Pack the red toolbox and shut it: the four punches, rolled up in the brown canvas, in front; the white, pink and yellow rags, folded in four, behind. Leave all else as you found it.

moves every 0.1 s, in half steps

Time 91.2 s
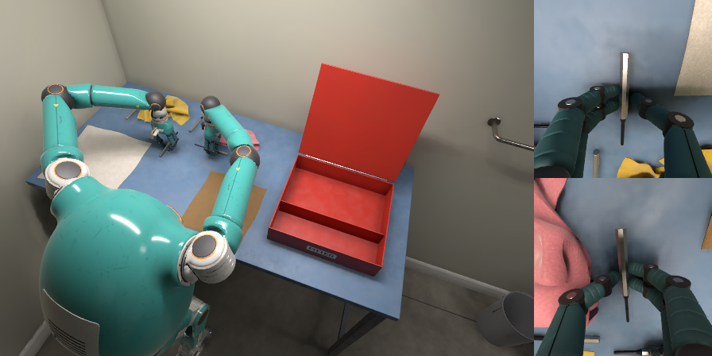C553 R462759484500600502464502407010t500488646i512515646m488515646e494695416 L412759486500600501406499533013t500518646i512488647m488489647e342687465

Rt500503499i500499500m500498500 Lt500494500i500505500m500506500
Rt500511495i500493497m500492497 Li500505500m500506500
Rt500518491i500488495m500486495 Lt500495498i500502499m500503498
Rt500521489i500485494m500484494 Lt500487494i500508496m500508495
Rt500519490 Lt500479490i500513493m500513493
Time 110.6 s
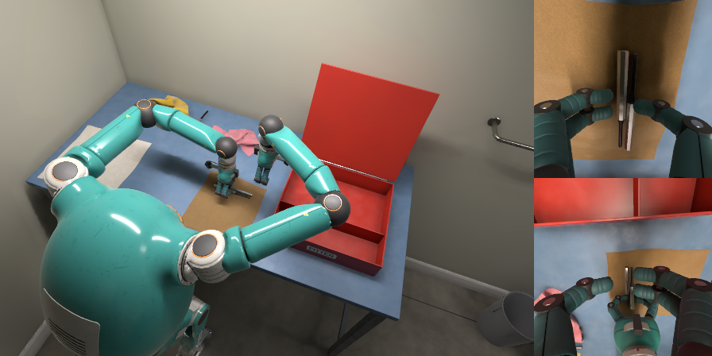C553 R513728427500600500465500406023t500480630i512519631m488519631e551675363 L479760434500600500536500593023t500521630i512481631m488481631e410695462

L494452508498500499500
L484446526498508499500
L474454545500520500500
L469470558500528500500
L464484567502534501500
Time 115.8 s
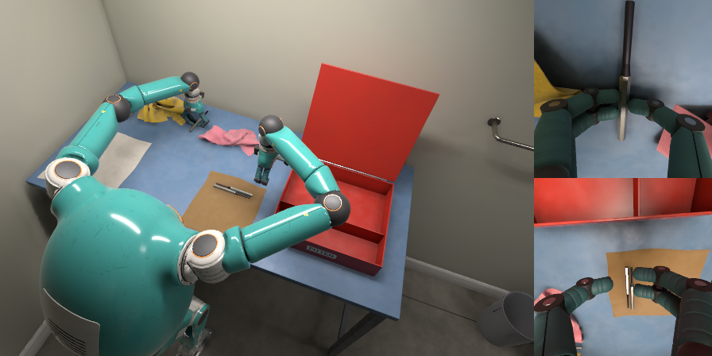C553 R513728427500600500465500406023t500480630i512519631m488519631e551675363 L437764522501600502591500460009t500514630i512488631m488488631e382699470

Lt500500499i500501499m500500499
Lt500498498i500503498m500501499
Lt500497497m500502498
hold
Lt500496498i500504498m500503499
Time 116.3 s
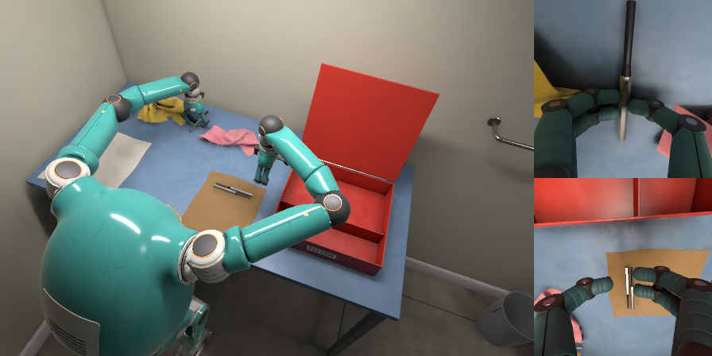C553 R513728427500600500465500406023t500480630i512519631m488519631e551675363 L437764522501600502591500460009t500514629i512489631m488488630e382699470

hold
Lt500497499
hold
hold
L500496500
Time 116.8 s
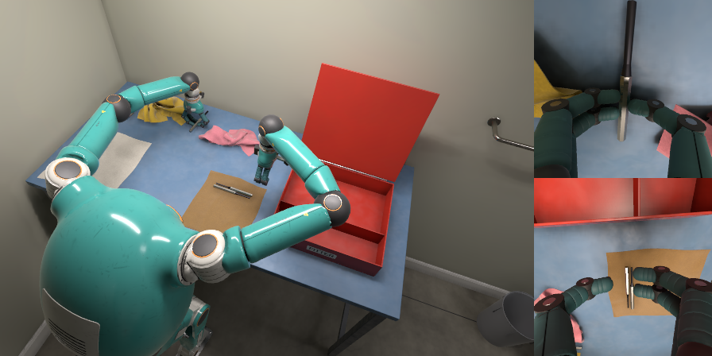C553 R513728427500600500465500406023t500480630i512519631m488519631e551675363 L437764522501600502591500460008t500514629i512489630m488489630e382699470

L500492500497498501500
L500486500
L502484501500500500500
L500484500
L500482500
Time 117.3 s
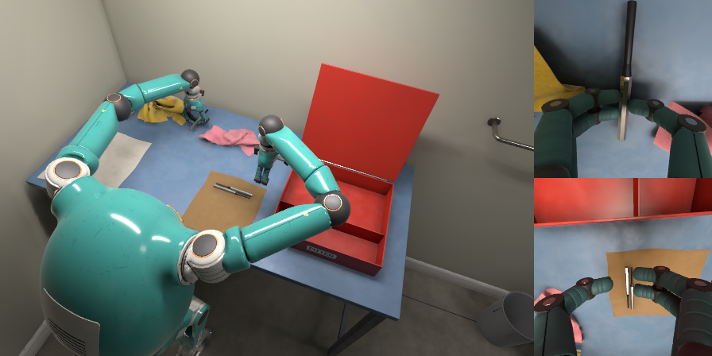C553 R513728427500600500465500406023t500480630i512519631m488519631e551675363 L437761522500600501592500460008t500514629i512489630m488489630e383698470

L500482500
L500482500
L500484500
L500484500
L500488500
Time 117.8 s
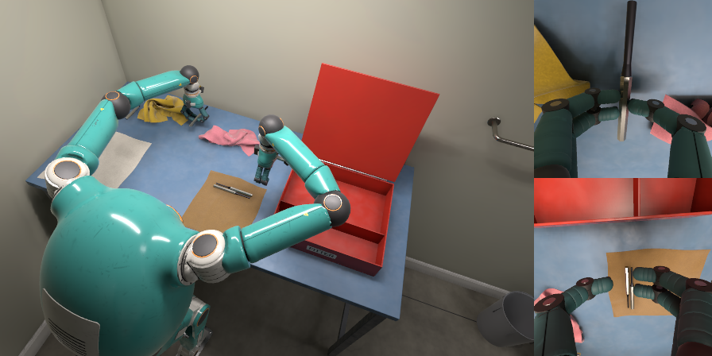C553 R513728427500600500465500406023t500480630i512519631m488519631e551675363 L437756522500600501592500460008t500514629i512489630m488489630e382696471

L500490500
hold
hold
hold
R502500501 L498496483499494502500
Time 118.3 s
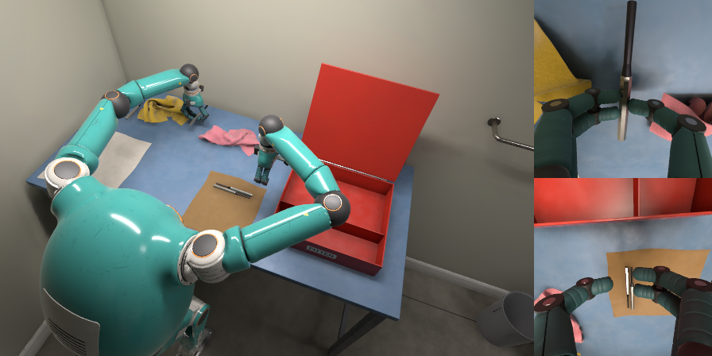C553 R513728427500600500465500406023t500480630i512519631m488519631e551675363 L437755522500600501592500460008t500514629i512489630m488489630e382695471

L492492464499488502500
R503500499 L485490447500484500500
R503498499 L485488435498480499500
R503498499 L485488431498478499500
R503500499 L486488429497478501500
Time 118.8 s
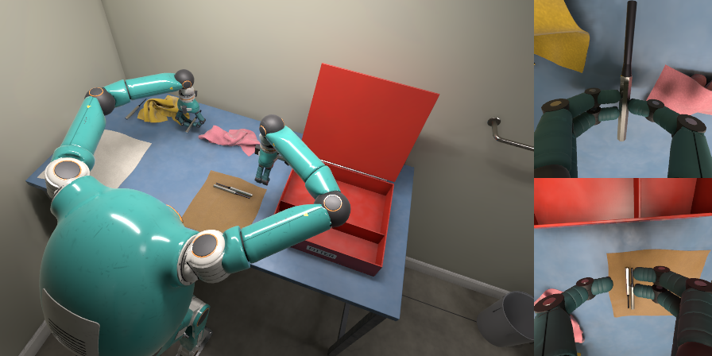C553 R514727427500600500465500406023t500480630i512519631m488519631e551675362 L434753508500600501597500475008t500514629i512489630m488489630e369693471

R505500498 L486486429497478501500
L488488430497478501500
R503498499 L497490433498474499500e477484497
R503500499 L509494437498470499500
R504500500 L521496443499466502500
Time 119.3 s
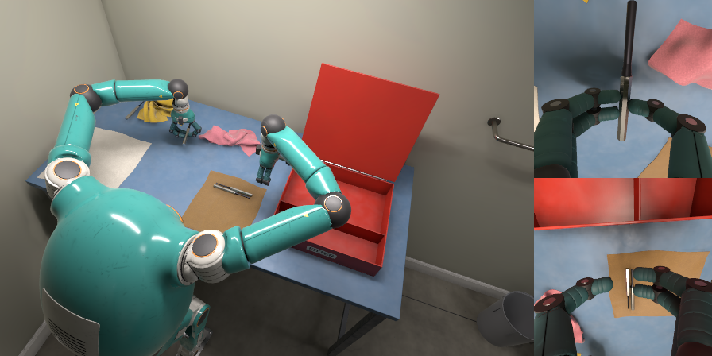C553 R515727427500600500465500406023t500480630i512519631m488519631e551675362 L433750490500600500600500498008t500514629i512489630m488489630e360689470

R504500500 L530500448499464502500
R504498500 L534500450498464499500
R503498499 L531502451498464499500
R503498499 L532500449499464502500
R503500499 L531500451499464502500
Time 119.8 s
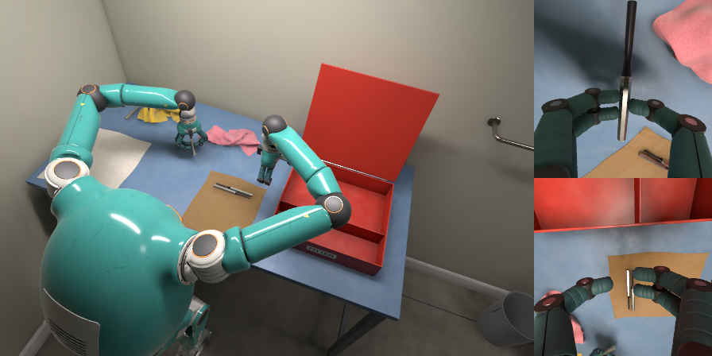C553 R516727426500600500465500406023t500480630i512519631m488519631e551675361 L441750476500600500595501532008t500514629i512489630m488489630e367690471

R505500498 L531500451500464500500
L531502451498464499500
R503500499 L532500449498464499500
R503500499 L532500449500464500500
R504500500501500498500 L532500449500464500500
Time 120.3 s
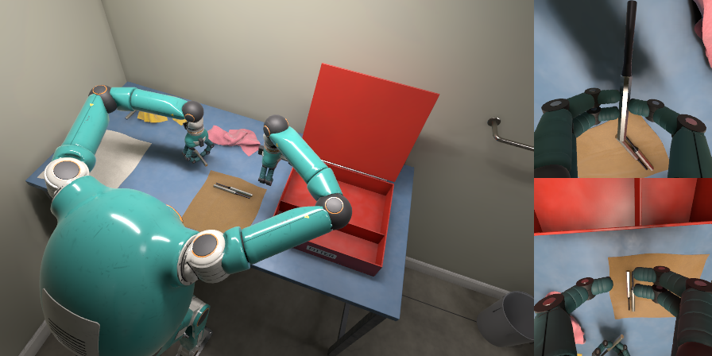C553 R517727426500600500465500406023t500480630i512519631m488519631e551675361 L450750462500600499579500561008t500514629i512489630m488489630e376690471

R504498500 L532500449500462500500i500503499m500503498
R503498499 L533500452499462502500
R503500499 L533502452499464502500
R503500499 L538502450500468500500e548494491
R503500499 L544504451500474500500
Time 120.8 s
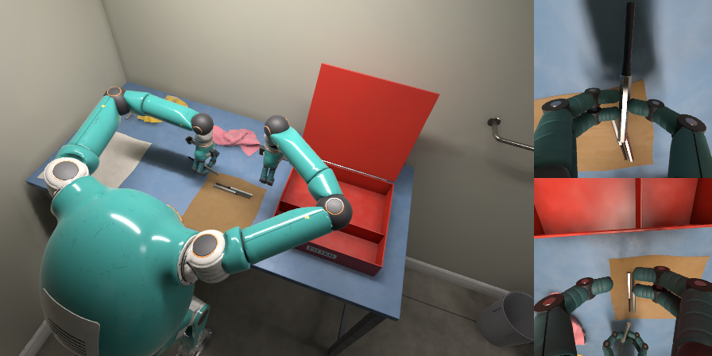C553 R518727426500600500465500406023t500480630i512519631m488519631e552675360 L459751448499600500554501584008t500514629i512489631m488489630e388690469

R503498499 L551504455498480499500
R504500500 L556506459498486499500
R504500500 L560506460500488500500
R503500499 L560508460500488500500
R503498499 L560506460501488498500
